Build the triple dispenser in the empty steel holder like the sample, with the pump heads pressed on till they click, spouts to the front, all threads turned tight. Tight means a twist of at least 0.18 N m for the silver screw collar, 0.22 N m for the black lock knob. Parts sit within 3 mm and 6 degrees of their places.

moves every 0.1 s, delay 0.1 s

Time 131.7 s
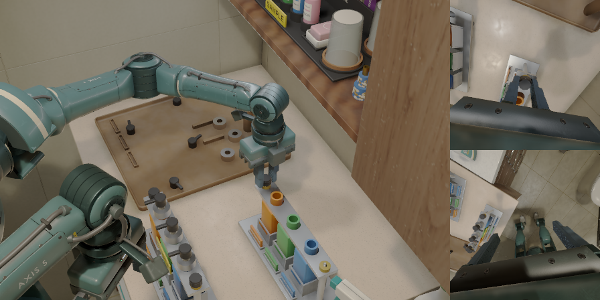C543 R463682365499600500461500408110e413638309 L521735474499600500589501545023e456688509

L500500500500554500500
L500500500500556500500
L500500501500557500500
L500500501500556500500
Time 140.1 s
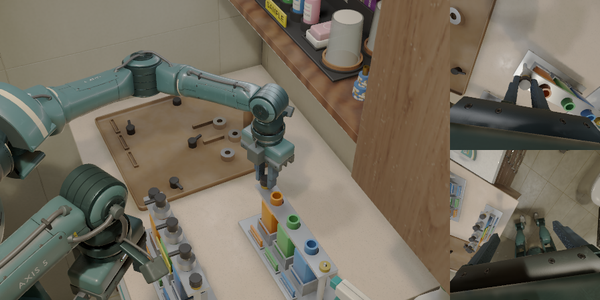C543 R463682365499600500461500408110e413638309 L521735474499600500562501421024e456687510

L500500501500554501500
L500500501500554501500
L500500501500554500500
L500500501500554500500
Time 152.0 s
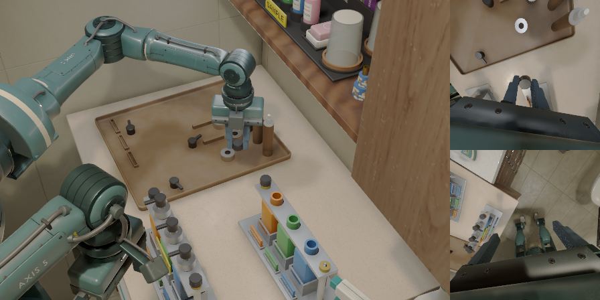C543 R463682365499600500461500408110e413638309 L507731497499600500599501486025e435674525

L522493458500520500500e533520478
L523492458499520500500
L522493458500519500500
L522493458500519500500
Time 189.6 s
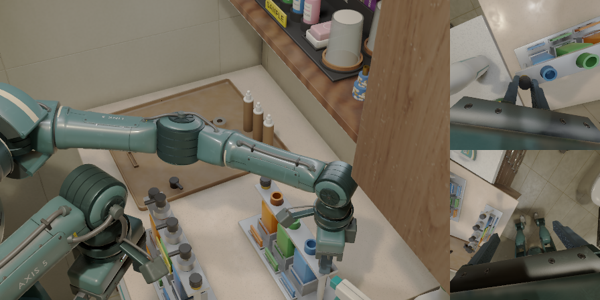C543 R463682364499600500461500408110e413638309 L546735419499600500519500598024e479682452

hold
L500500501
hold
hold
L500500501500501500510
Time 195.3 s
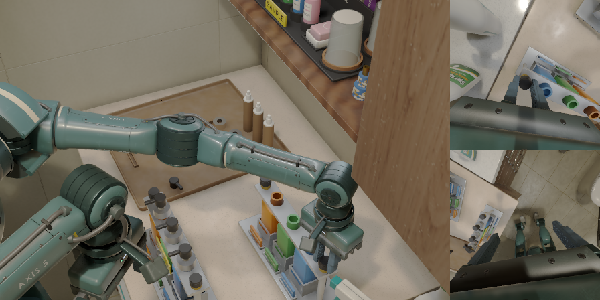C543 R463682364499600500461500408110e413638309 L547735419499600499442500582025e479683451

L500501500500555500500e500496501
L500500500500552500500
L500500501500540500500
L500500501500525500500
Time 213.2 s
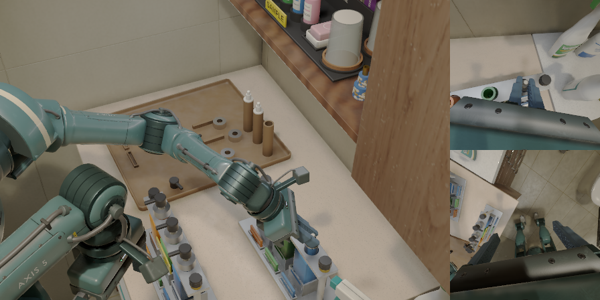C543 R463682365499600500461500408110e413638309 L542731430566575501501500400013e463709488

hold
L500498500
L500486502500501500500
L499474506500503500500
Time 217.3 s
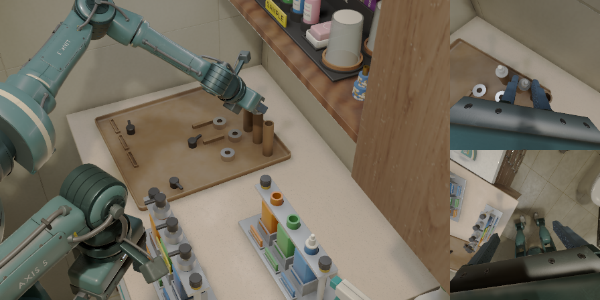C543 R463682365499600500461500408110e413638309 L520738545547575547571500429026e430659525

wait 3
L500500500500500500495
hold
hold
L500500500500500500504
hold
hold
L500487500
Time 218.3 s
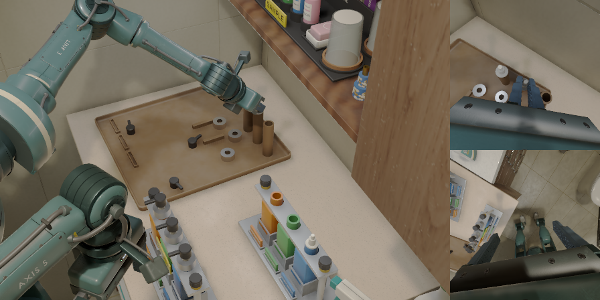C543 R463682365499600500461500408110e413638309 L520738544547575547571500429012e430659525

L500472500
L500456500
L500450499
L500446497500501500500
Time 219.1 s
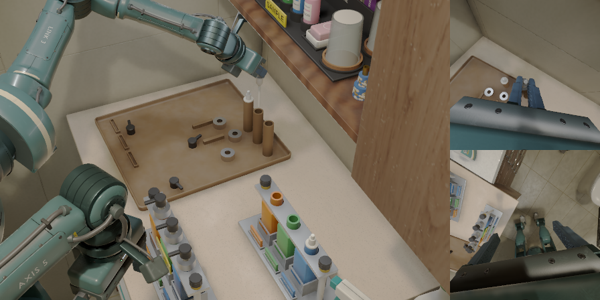C543 R463682365499600500461500408110e413638309 L521708540550575545567500426012e422645523

L509497446500507500500
L509499444500506500500e517510499
L509499445500505500500e521514498
L510499445500505500500e524518497
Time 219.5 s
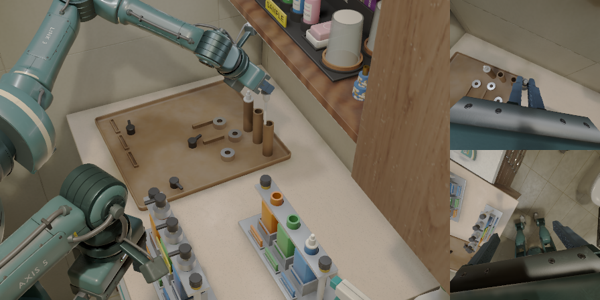C543 R463682365499600500461500408110e413638309 L524705518554575539558501419012e426647523

L510500446499505500500e526519495
L509499449499504500500e526505489
L508498451500504499500e526487481
L509498449500505499500e526472472
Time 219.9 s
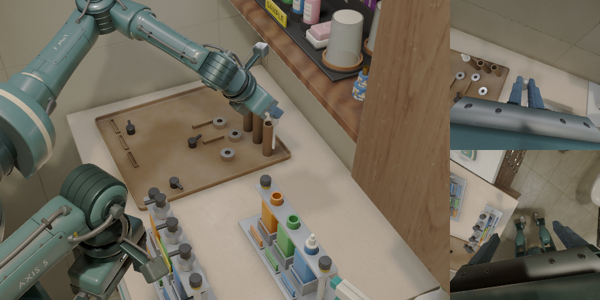C543 R463682365499600500461500408110e413638309 L528705496556575535553501415012e437653520

L510498446499505500500e527469467
L509499443499505500500
L509500443499505500500
L507501445500506500500
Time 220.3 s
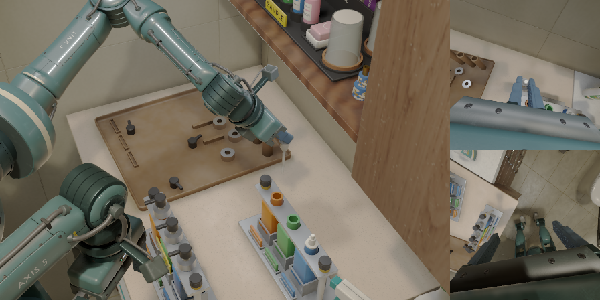C543 R463682365499600500461500408110e413638309 L531705474558575532548501412012e448641507

L506501446500506500500
L505502454499505500500
L504502464499504500500
L502503478499503500500
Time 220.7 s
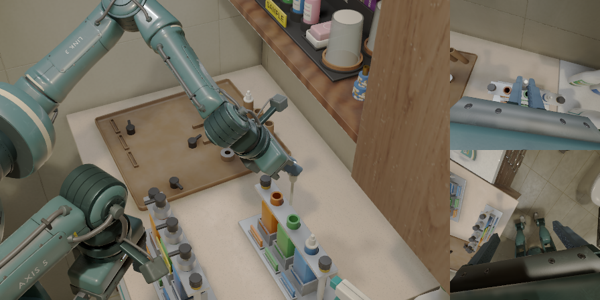C543 R463682364499600500461500408110e413638309 L534706452560575528541501409012e458635491

L501503492500502500500
L500502500
hold
hold
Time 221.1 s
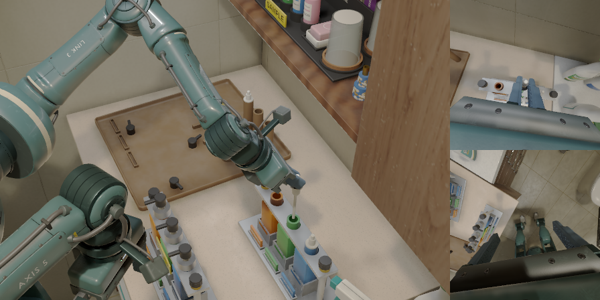C543 R463682365499600500461500408110e413638309 L534707447561575526538501408012e460634488

hold
L500512500
L501524500
L501534500
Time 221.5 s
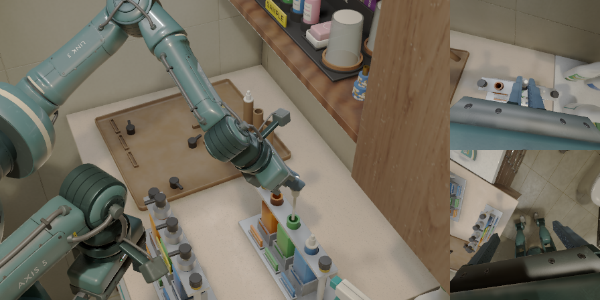C543 R463682365499600500461500408110e413638309 L534710447561575526539501408012e460635487

L501536500
L500534500
L499530500
L500524500
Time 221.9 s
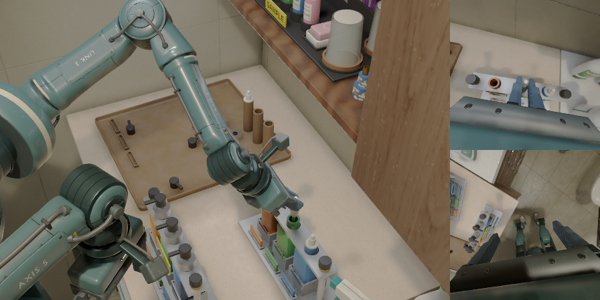C543 R463682365499600500461500408110e413638309 L535724447561575526539501408012e465640485

L500519500
L500513500
L500507500
hold
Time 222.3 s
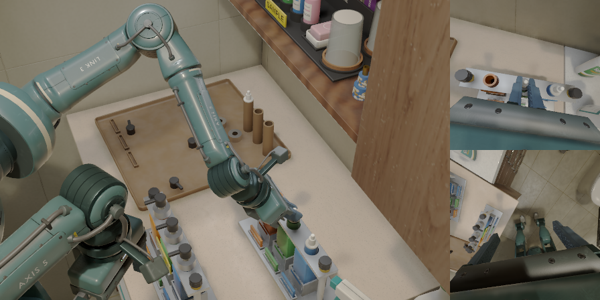C543 R463682365499600500461500408110e413638309 L534731447561575526539500408012e468644483

hold
L499501500500500500511
hold
hold
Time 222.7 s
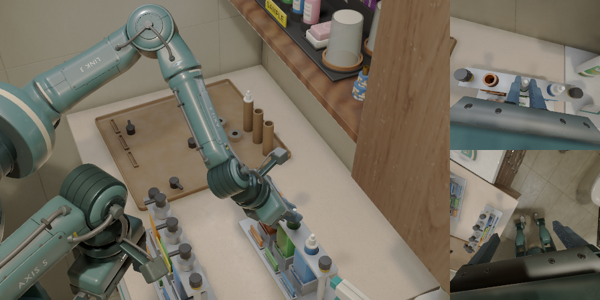C543 R463682365499600500461500408110e413638309 L534731447561575526539500408022e468644482

hold
L500498500
L500487501500501500500
L500475505500502500500
L498475519500506501500
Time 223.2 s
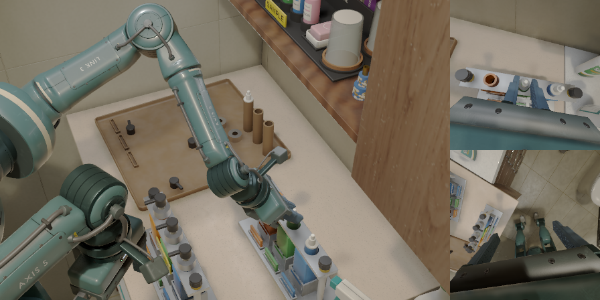C543 R463682364499600500461500408110e413638309 L534730447561575526538501408023e467643483

L495483535500508501505
L492494548499503501500
L491500554499495500500
L490503557500490500500
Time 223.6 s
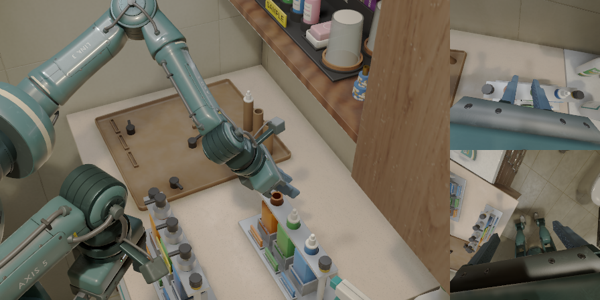C543 R463682365499600500461500408110e413638309 L532722460562576521531500405028e457643499

L490504558501487500500
L489505558500486501500
L489505558500486501500e474521527
L489504558500486500500e474518523
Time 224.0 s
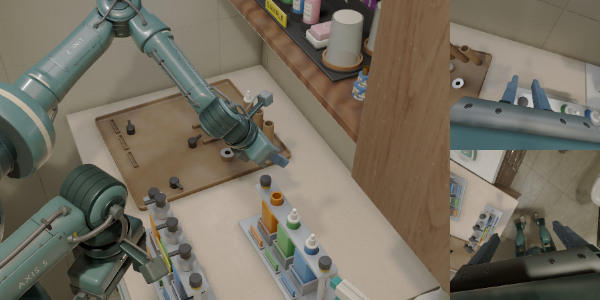C543 R463682364499600500461500408110e413638309 L528723483557576530546500411028e446651514

L489504558501486500500e477510517
L488504557500486500500e482497509
L488504558501486500500e485484503
L488503558501488500500
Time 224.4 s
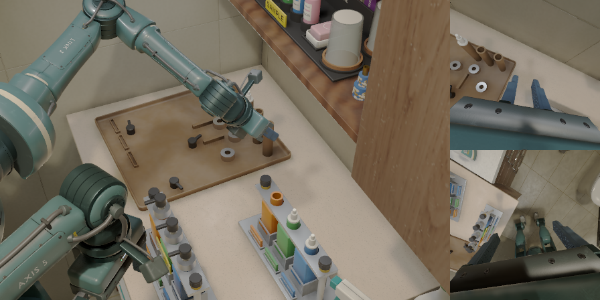C543 R463682365499600500461500408110e413638309 L524726507550577540562500422028e437655521

L488504558501490500500
L489505557500494500500
L489505556501497500500
L490505555501500499500
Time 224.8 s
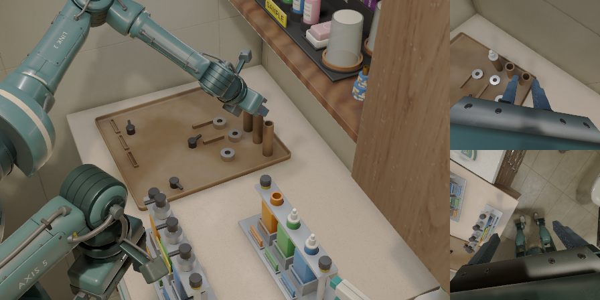C543 R463682365499600500461500408110e413638309 L519727531544576547573500431028e431648521

L490505552501501499500
L492504543501502499500
L494503531
L497502518501501500500
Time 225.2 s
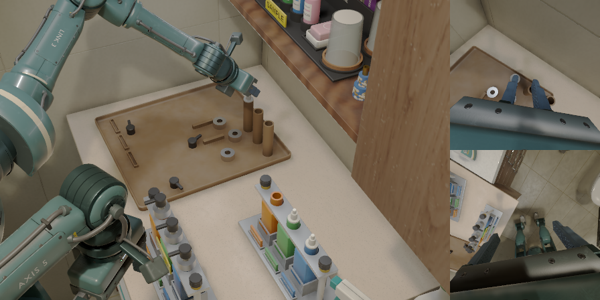C543 R463682365499600500461500408110e413638309 L515729552546575547572500431028e428646522

L499501508
L500501503
L500500501500500500500
hold
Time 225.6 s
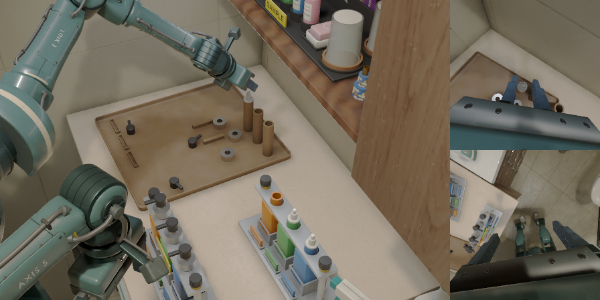C543 R463682364499600500461500408110e413638309 L514730557547575548571500430028e428646522

hold
L500508500
L500515500
L500519500
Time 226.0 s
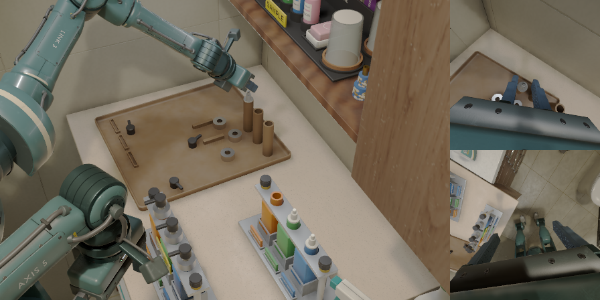C543 R463682364499600500461500408110e413638309 L514732557547575547571500430028e428646522

L500517500499500500500
L500512499
L500507499
hold
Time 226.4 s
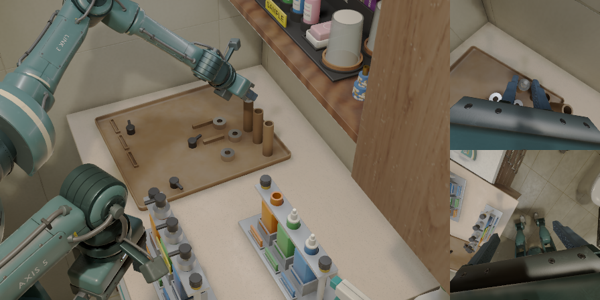C543 R463682365499600500461500408110e413638309 L514738557547575547571500430028e429651523

hold
L500500500500500500480
hold
hold
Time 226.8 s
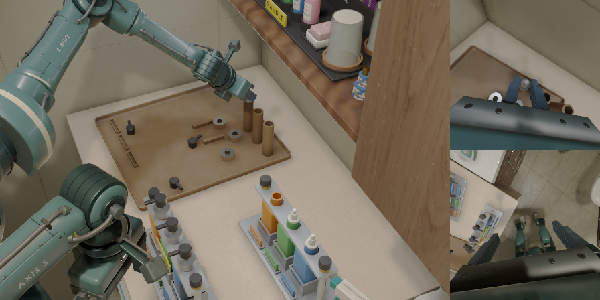C543 R463682365499600500461500408110e413638309 L514738557547575547571500430019e429651523

hold
hold
hold
L500486500500500500495
L500470500e496476492
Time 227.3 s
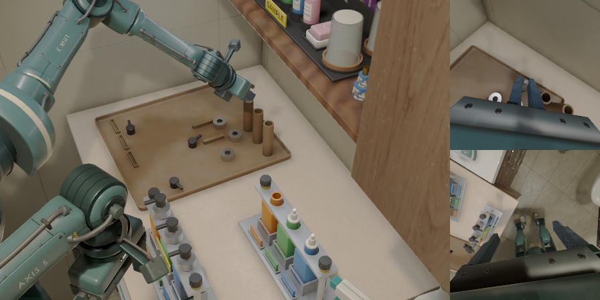C543 R463682365499600500461500408110e413638309 L514738557546575547571500430012e430651523

L500453500e492468489
L500446498500500500504
L502445494
L504449486
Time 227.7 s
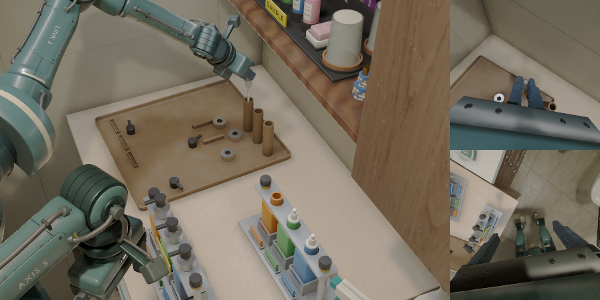C543 R463682364499600500461500408110e413638309 L514719556547575547571500430012e426640520

L509462469
L512477454500501500500e505484488
L514488445500503500500
L513492443500506500500
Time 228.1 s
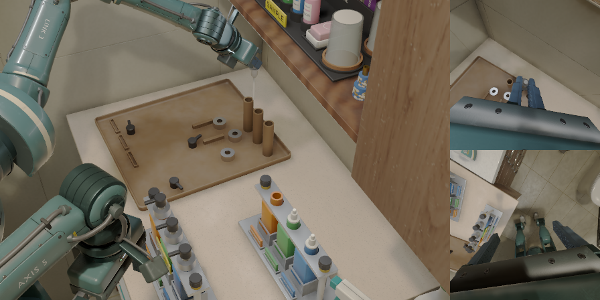C543 R463682365499600500461500408110e413638309 L518705542547575547571500429012e424632515

L511496442500508500500
L511498441500510500500e510494491
L510500441500512500500e512495491
L510501440499513501500e513497491
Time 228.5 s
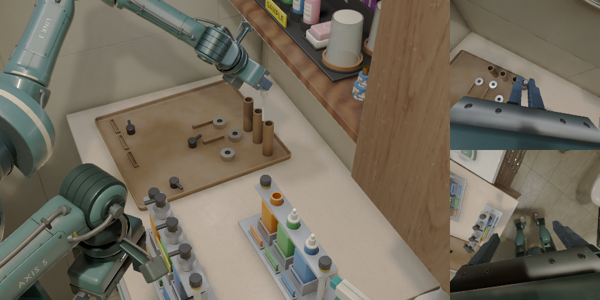C543 R463682365499600500461500408110e413638309 L523703518552575541562500421012e428629512

L509502441499513500500e514499491
L509502441499512500500e517499489
L509501441500512500500e519498486
L507501441500511500500e520496482
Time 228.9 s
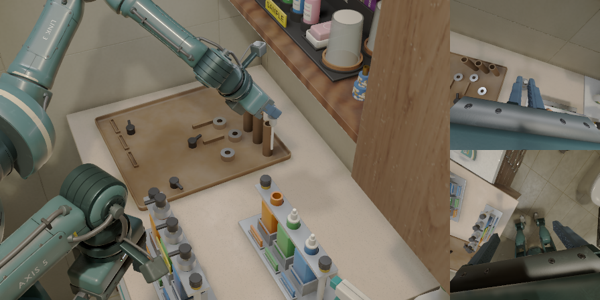C543 R463682365499600500461500408110e413638309 L527704493558576531547500412012e434628507

L503503441500508500500e522496480
L500504444499504500500e523502483
L498504454e520504485
L497504466e516505489
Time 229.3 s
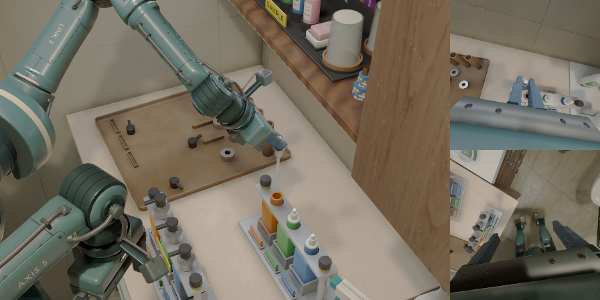C543 R463682364499600500461500408110e413638309 L528705469560576525538500408012e443627499

L498503482e510506497
L499503494e505508504
L500502501500499500500e502506504
hold
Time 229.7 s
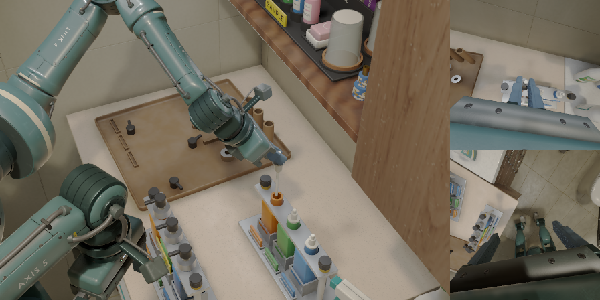C543 R463682365499600500461500408110e413638309 L527707463560576525538500408012e448629497

L500500500500500500500
hold
L500502500
L501512500
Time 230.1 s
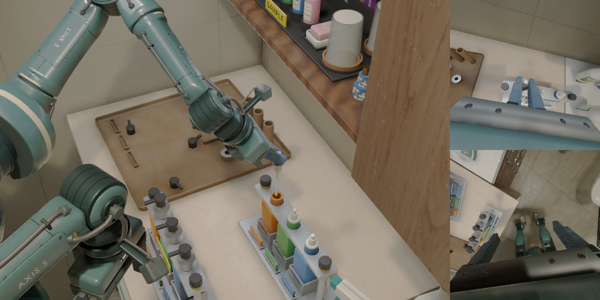C543 R463682364499600500461500408110e413638309 L527707463560576525539500408012e448630498

L501523500
L500533500
L500536500
L500534500
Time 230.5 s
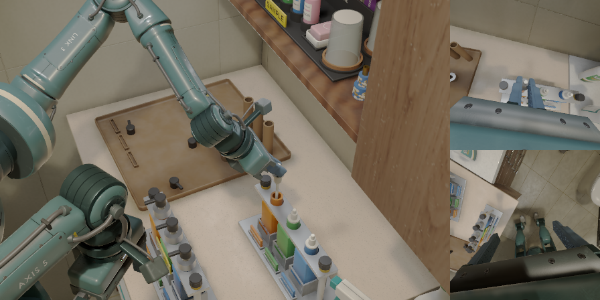C543 R463682365499600500461500408110e413638309 L527717463560576526539500408012e452633497

L500530500
L500525500
L500519500
L500512500
